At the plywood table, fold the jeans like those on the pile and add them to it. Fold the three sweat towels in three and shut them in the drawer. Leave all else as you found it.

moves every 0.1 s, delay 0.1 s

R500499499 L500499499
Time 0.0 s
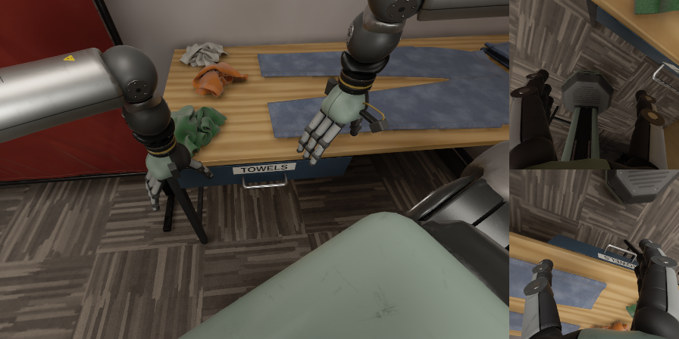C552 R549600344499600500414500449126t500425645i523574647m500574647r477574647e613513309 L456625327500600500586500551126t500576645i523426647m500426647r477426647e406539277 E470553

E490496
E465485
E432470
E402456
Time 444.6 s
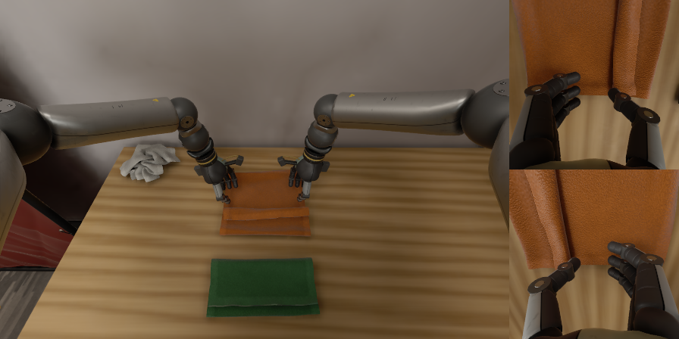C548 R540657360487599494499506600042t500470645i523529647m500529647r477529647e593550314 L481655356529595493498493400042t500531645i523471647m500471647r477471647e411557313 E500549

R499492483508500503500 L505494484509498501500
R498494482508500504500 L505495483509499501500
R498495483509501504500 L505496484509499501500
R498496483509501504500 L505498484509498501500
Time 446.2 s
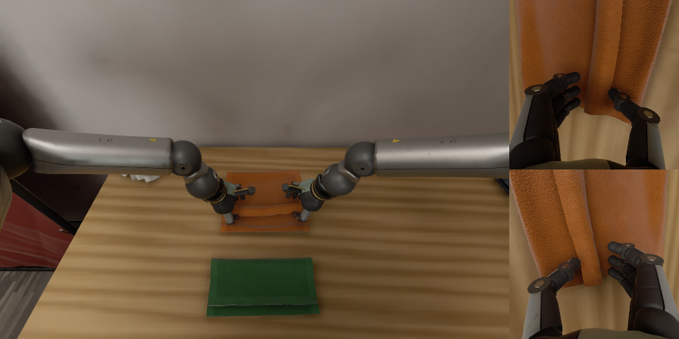C548 R536660350473592529504471596042t500470645i523529647m500529647r477529647e616556302 L487660347524593529504529404042t500531645i523471647m500471647r477471647e403562310 E500549

R500498516 L500498516
R500498514 L500497515501500500500
R500497512 L499497513
R500497510 L499497511
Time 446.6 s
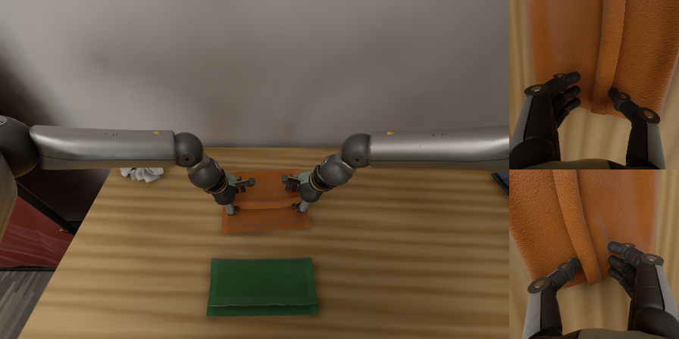C548 R536660357473592529504471596042t500470645i523529647m500529647r477529647e613555304 L487660354524592529504529404042t500531645i523471647m500471647r477471647e405562310 E500549

R500498508 L500498508
R500498505 L500498505e503497502
R500498502 L500499503
hold
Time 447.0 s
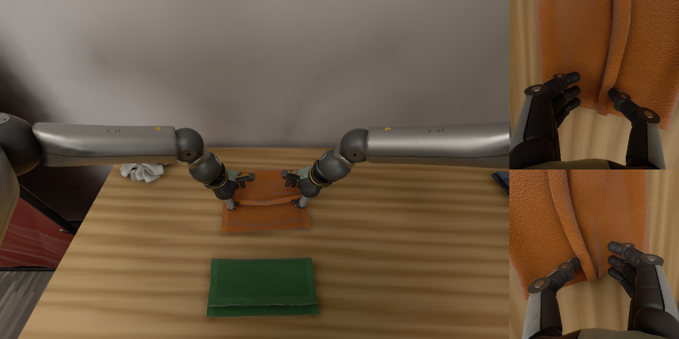C548 R536659360473592529504471596042t500470645i523529647m500529647r477529647e612555304 L487659358524592530504530405042t500531645i523471647m500471647r477471647e406561311 E500549

hold
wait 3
R499500500
hold
hold
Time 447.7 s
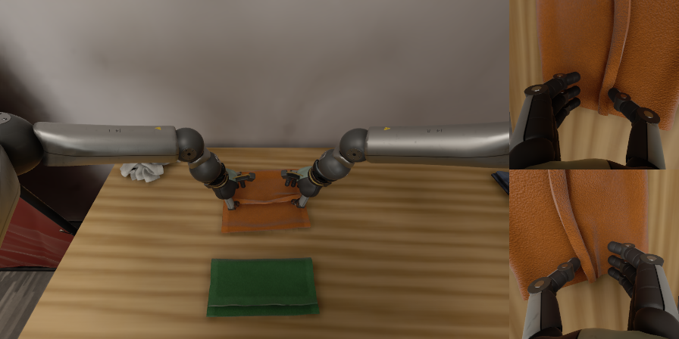C548 R536660361473592529504471596042t500470645i523529647m500529647r477529647e612555305 L487659358524592530504530405042t500531645i523471647m500471647r477471647e406561311 E500549

hold
R500497500 L500497500
R500495502 L500495503
R500493504 L500494505
R499491505 L500492506
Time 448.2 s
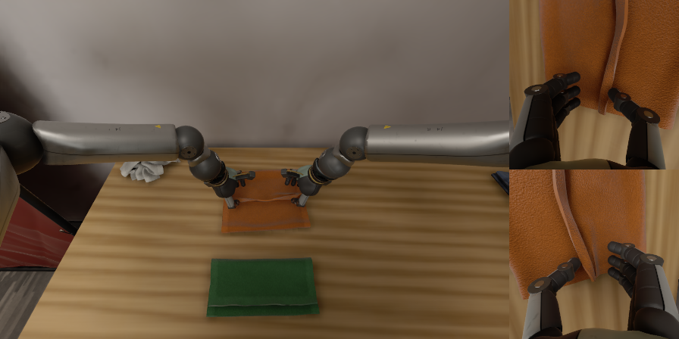C548 R536658361473592529504471596042t500470645i523529647m500529647r477529647e612555305 L487658359524592530504530405042t500531645i523471647m500471647r477471647e407561311 E500549

R499490504 L499490505
R500490503 L499489504
R500491502 L500491503
R500492501 L500492502
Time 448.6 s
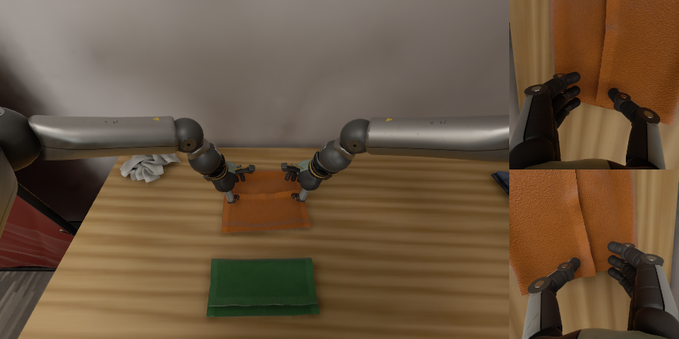C548 R536654364473592529504471596042t500470645i523529647m500529647r477529647e612553305 L487654361524592530504530405042t500531645i523471647m500471647r477471647e407559311 E500549

R500494501 L500494501
R500496501 L500495500
R499497500
hold
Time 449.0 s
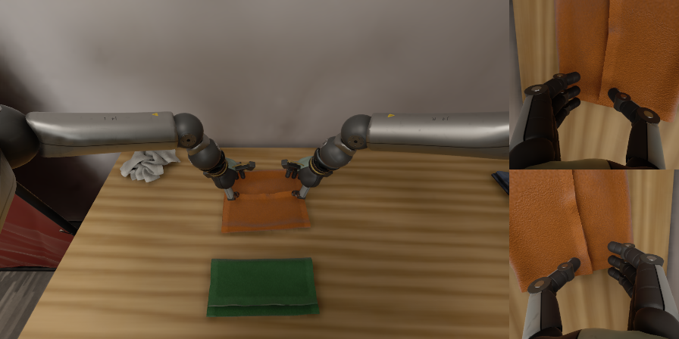C548 R536653364473592529504471596042t500470645i523529647m500529647r477529647e612552305 L487652362524592530504530405042t500531645i523471647m500471647r477471647e407558312 E500549

hold
hold
R501501498 L499501499
R501504497e497500502 L499503498
R501506497 L498506497
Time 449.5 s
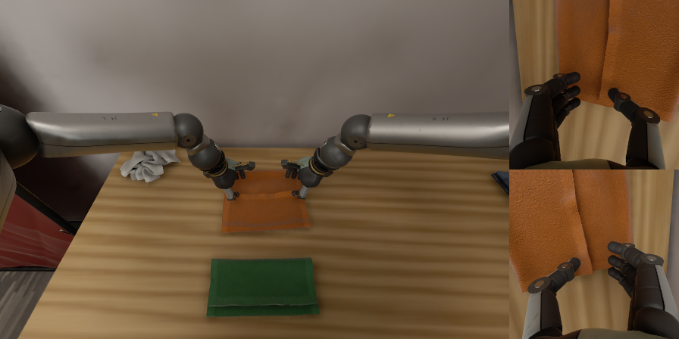C548 R536653364473592529504471596042t500470645i523529647m500529647r477529647e612552305 L487653362524592530504530405042t500531645i523471647m500471647r477471647e407558312 E500549

R501507497 L498508496
R502508496 L498509495e500504500
R502508496 L498508495e500503500
R502508497 L498508496e501505500
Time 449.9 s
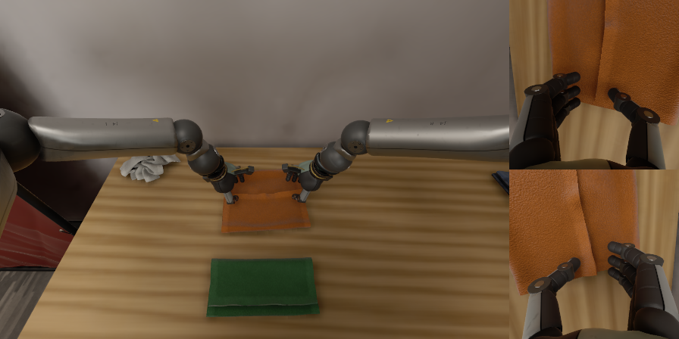C548 R537656363473592529504471596042t500470645i523529647m500529647r477529647e612553305 L486656361524592530504530405042t500531645i523471647m500471647r477471647e406559311 E500549

R502508497 L498508496499500500500e501506500
R501509496 L498508497e501506500
R500508496 L499507497e501505500
R499505494 L500505494e500503500
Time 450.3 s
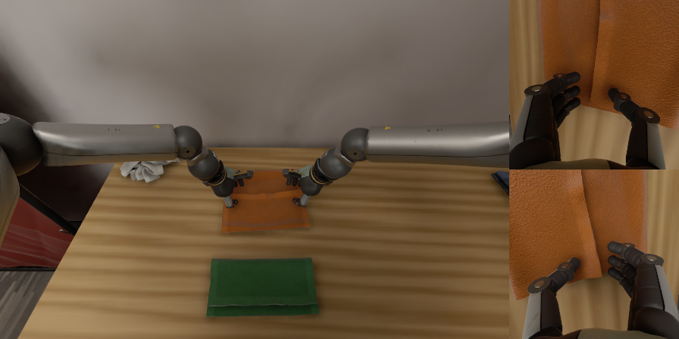C548 R538661362473592529504471596042t500470645i523529647m500529647r477529647e612555305 L486660360524593529504529404042t500531645i523471647m500471647r477471647e406562311 E500549

R500502491 L500503492e500502500
R500501488t500498501 L500500491
R500501489 L499500491
R500501490t500496501 L499500493t500502500
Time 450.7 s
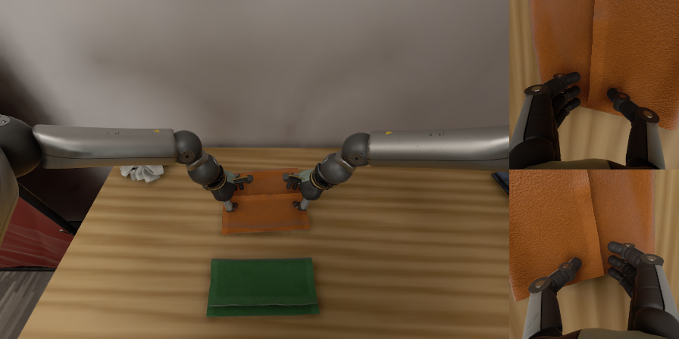C548 R537661359473592529504471595039t500472644i523529647m500529647r477529647e613556304 L486661357524593529504529404041t500529645i523471647m500471647r477471647e406562311 E500549

R501501491 L499500494
R501501493t500495501 L499500495t500503500
R500501494t500494501 L500500496
hold
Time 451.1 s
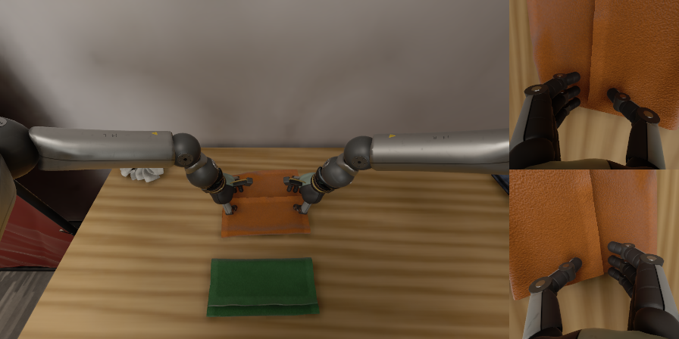C548 R538661356473592529504471595039t500472644i523529647m500529647r477529647e614556303 L485661355524593529504529404041t500530645i523471647m500471647r477471647e405562310 E500549

Rt500493501
R500501498t500493502 L500499499t500503501
hold
R500500498t500498501i500498500m500498500r500498500 L500498499t500500501i500502500m500502500r500503500
R500494498t500502500 L500493499t500498500r500502500
R500488499499500499500t500509498i500495499m500495499r500495499 L500487500t500491498i500505499m500505499r500506499
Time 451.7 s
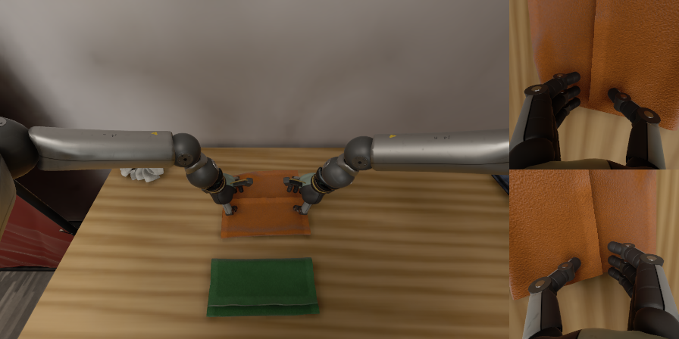C548 R538661356473592529504471596041t500470645i523529647m500529647r477529647e615556303 L486661354524593529504529404042t500531645i523471647m500471647r477471647e404562310 E500549

R499485507497500497500t500502500i500499500m500499500r500499500 L499484506497498502500t500498500i500501500m500501500r500502500
R498485515494500495500 L499485513494496504500i500501500m500501500r500500499
R498490522491500493500t500497501e466486521 L499490518491495505500r500498500
R499494526489500491500 L499495520488494506500e533490513
